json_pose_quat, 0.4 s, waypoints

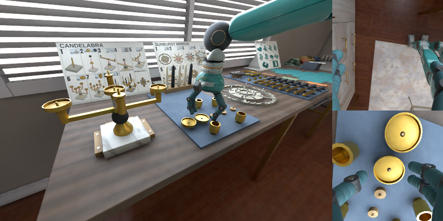R 421 -374 46, 0 1 -100, 97 26 0, 61, tips 0 -40 145, 12 39 147, -12 39 147. L 221 468 396, 0 0 -100, 0 -100 0, 126, tips 0 75 145, 12 -74 147, -12 -74 147. Base. Head -34 30. Camera 182 -50 276, 72 -48 -50, -56 -83 0
{"right": {"position": [0.421, -0.374, 0.046], "rotation": [0.002, -0.609, -0.793, -0.005], "gripper": 0.061, "thumb": [0.000, -0.040, 0.145], "index": [0.012, 0.039, 0.147], "middle": [-0.012, 0.039, 0.147]}, "left": {"position": [0.221, 0.468, 0.396], "rotation": [0.000, -1.000, -0.001, -0.001], "gripper": 0.126, "thumb": [0.000, 0.075, 0.145], "index": [0.012, -0.074, 0.147], "middle": [-0.012, -0.074, 0.147]}, "base": [0.000, 0.000, 0.000], "head": [-0.592, 0.523]}

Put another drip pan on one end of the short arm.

{"right": {"position": [0.421, -0.374, 0.030], "rotation": [0.001, -0.608, -0.794, -0.005], "gripper": 0.062, "index": [0.012, 0.040, 0.147]}, "left": {"rotation": [0.000, -1.000, 0.000, 0.000]}}
